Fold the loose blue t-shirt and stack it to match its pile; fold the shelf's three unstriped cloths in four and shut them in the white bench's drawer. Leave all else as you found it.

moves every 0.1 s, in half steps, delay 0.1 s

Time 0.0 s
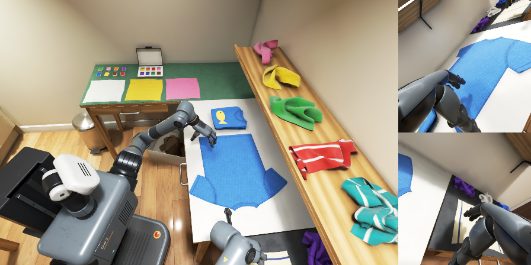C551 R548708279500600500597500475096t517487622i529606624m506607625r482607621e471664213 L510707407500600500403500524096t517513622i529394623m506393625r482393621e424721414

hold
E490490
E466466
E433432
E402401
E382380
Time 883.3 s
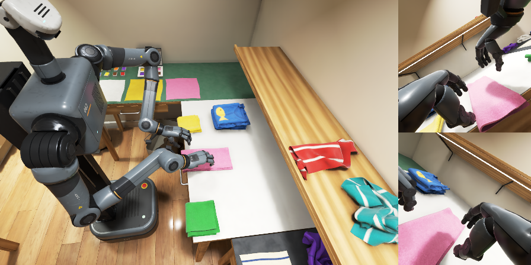C551 R505705373534591522586460532050t517513624i527580625m506580624r484580621e393682306 L483708402554583488416555497050t517487624i527420625m506420625r484420621e437632481

R426514492513502478500 L481512503496512483500e474528512
R432518492513502478500 L484514502496512483500e472532510
R442518494513504478500 L486516500497510481500e470536510
R452518495513504480500 L488518500497508481500e476536501
R462524497513500480500 L490524499496506483500
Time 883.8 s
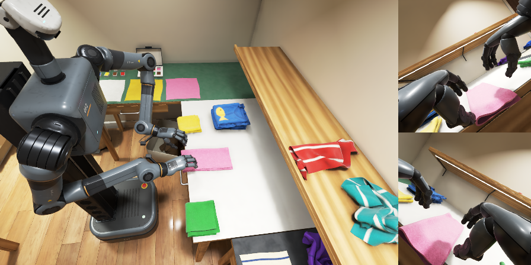C551 R488708371553579532576439523050t517513624i527580625m506580624r484580621e363676318 L479712403566572480427568503050t517487624i527420625m506420625r484420621e429640484

R472530500511498479500 L493534493496504483500
R479538503509496479500 L493542489497504481500
R482546510509494479500e499500524 L493544489497504481500
R482552514509494481500e511506510 L493540491496502483500
R486550514509494481500e518510501 L495536491496502485500
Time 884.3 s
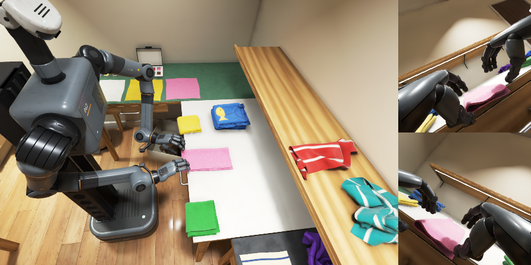C551 R482718373566563541562424519050t517513624i527580625m506580624r484580621e359673327 L477722400577559475440580503050t517487624i527420625m506420625r484420621e427652476

R488546512508494483500e525514491 L497530492496504485500
R491538509508496483500e526516490 L497522495496504485500
R493526507506496485500e524514489 L500512498498502488500
R497514504506496489500e522510489 L506506499
R510506503503498492500e522510485 L516500502
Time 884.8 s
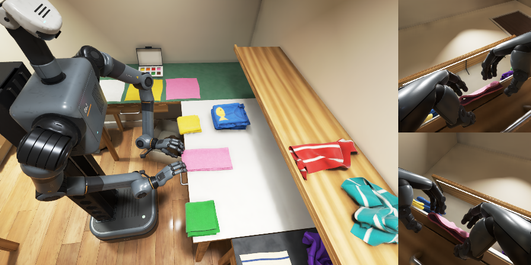C551 R480726375573549548548414515050t517513624i527580625m506580624r484580621e366677325 L478727399583549472450586502050t517487624i527420625m506420625r484420621e426659470

R522502503 L526498504500500500500
R532500505 L530498504
R536498503 L530498504
R528496502 L522498503
R512498502 L510498501
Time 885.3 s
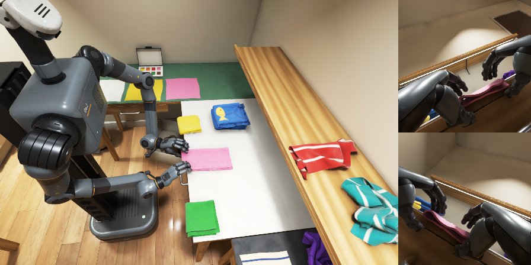C551 R488726376573548548547413515050t517513624i527580625m506580624r484580621e372680324 L485726400583549472450586502050t517487624i527420625m506420625r484420621e428657470

hold
hold
hold
hold
hold
R500498502
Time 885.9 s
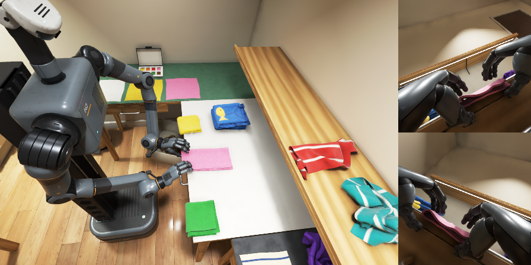C551 R488726376573548548547413515050t517513624i527580625m506580624r484580621e372680324 L485726400583549472450586502050t517487624i527420625m506420625r484420621e428657470

hold
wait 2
R498500500t500505500i500495500m500495500r500495500 L500498500t500495500i500505500m500505500r500505500
R498498500502500500500 L498496500
R498496500t500505500i499494500m500495500r500495500 L498496500t500495500i500505500m500505500r500505500
R496496497t500504500i499494500m500495500r501494500 L498496500498498500500t500496500i499505500m500505500r500505500
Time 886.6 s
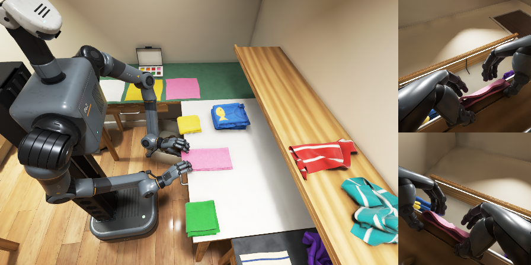C551 R488726377573548549547413514042t517517624i526576625m506576624r485576621e372680324 L485726400583549472449586502042t517483624i526424625m506425625r485424621e428657470

Rt500504500i499494500m500495500r501494500 Lt500496500i500505500m500505500r500505500
R498498500502500502500t500504500i499493500m500495500r501494500 L498496500t500496500i499505500m500505500r500505500
R498496500t500504500i499493499m500495500r501494500 Lt500495500i499506500m500505500r500505500
R498496500t500504500i499493499m500495500r501494500 L500496502498500500500t500495500i499506500m500505500r500505500
R498496500t500505500i499494500m500495500r501494500 L498496502t500495500i499506500m500505500r500505500
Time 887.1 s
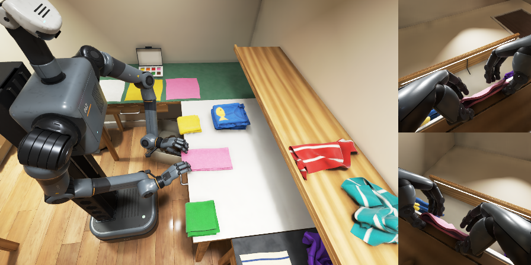C551 R487725376573548549548414514028t517522624i525566625m506568624r486567621e371679324 L484725400583549472450586501029t517477624i525432625m506432625r485431621e428657471

R498496500502500500500t500505500m500495500r501494499 L498496500t500495500i499506500m500505500r500505500
R496498497t500505500i500496500m500495500r501494499 L498496500t500495500i499506500m500505500r500505500
R496498497t500505500i499494500m500495500r501494500 L498496500498500500500t500495500i499506500m500505500r500505500
R498496500t500505500i499494500m500495500 L498496500t500495500i499506500m500505500r500505500
R498496500502500500500t500505500i499494500m500495500r500495500 L498496500t500494500i499506500m500505500r500505500e507496497
